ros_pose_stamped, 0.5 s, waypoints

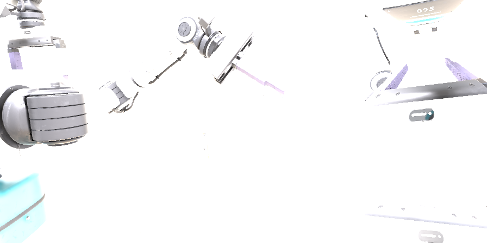R 208 -653 1232, -36 -76 -54, -23 63 -74, 0. L 304 -20 1254, 0 0 -100, 0 100 0, 128. Camera -357 -537 1280, 96 17 -20, 16 -98 -7
right_pose: {position: {x: 0.2076, y: -0.6527, z: 1.2319}, orientation: {x: 0.026, y: -0.877, z: 0.428, w: 0.217}}
right_gripper: {position: 0.0000}
left_pose: {position: {x: 0.3042, y: -0.0204, z: 1.2544}, orientation: {x: 0.001, y: -1.000, z: 0.000, w: 0.000}}
left_gripper: {position: 0.1280}

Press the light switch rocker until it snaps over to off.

right_pose: {position: {x: 0.2524, y: -0.6781, z: 1.2268}, orientation: {x: 0.146, y: -0.743, z: 0.606, w: 0.242}}
right_gripper: {position: 0.0002}
left_pose: {position: {x: 0.3042, y: -0.0203, z: 1.2543}, orientation: {x: 0.001, y: -1.000, z: 0.000, w: 0.001}}
